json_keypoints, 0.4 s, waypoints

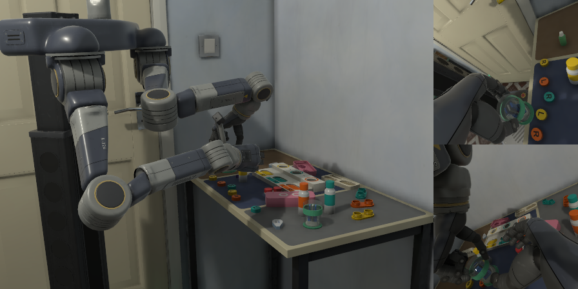R 376 122 161, -44 84 -32, 89 47 0, 60, tips 15 10 124, 21 84 126, 4 84 125, -12 85 122, -27 87 110. L 326 196 149, 0 0 -100, 96 -29 0, 42, tips 18 -25 123, 23 -83 128, 6 -80 125, -10 -43 56, -22 -42 50. Base. Camera 662 -1127 495, -26 94 -23, 96 26 -4
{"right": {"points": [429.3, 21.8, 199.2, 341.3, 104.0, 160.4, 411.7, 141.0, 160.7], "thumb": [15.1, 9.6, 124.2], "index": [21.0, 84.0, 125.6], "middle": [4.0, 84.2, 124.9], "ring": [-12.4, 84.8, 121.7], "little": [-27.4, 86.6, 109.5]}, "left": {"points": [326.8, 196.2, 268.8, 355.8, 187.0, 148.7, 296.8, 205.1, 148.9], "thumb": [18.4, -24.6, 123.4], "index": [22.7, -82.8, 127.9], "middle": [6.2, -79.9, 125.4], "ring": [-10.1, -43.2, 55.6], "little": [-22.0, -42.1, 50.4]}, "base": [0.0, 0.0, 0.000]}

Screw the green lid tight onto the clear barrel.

{"right": {"points": [418.9, 33.9, 165.0, 328.1, 114.9, 130.7, 397.7, 153.7, 130.5], "thumb": [15.2, 9.2, 124.2], "index": [21.0, 84.2, 125.6], "middle": [4.1, 84.2, 124.8], "ring": [-12.5, 84.6, 121.7]}, "left": {"points": [330.7, 186.7, 268.8, 354.4, 186.6, 148.8, 307.3, 187.2, 148.8], "thumb": [19.5, -60.0, 109.3], "index": [21.2, -73.0, 127.4], "middle": [5.8, -51.5, 114.8], "ring": [-10.4, -42.6, 55.8], "little": [-21.2, -41.1, 51.2]}, "base": [0.8, -0.4, 0.000]}
